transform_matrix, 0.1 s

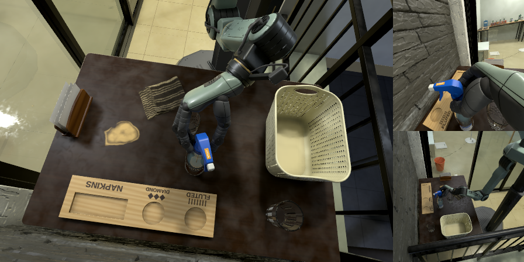R 415 489 936, 38 61 -69, 85 -52 0, 31, tips 19 30 148, 28 80 150, 5 81 150, -17 75 146. Base. Camera 519 597 1401, -22 -29 -93, -87 49 6
matrix: 0.364 0.852 0.376 0.415 0.592 -0.523 0.614 0.489 0.719 -0.001 -0.695 0.936; gripper: 0.031; thumb: 0.019 0.030 0.148; index: 0.028 0.080 0.150; middle: 0.005 0.081 0.150; ring: -0.017 0.075 0.146
base: 0.000 0.000 0.000

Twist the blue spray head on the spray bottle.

matrix: 0.364 0.853 0.375 0.415 0.593 -0.522 0.613 0.489 0.719 -0.001 -0.695 0.936; gripper: 0.038; thumb: 0.019 0.025 0.148; index: 0.028 0.086 0.150; middle: 0.005 0.087 0.150; ring: -0.017 0.081 0.146
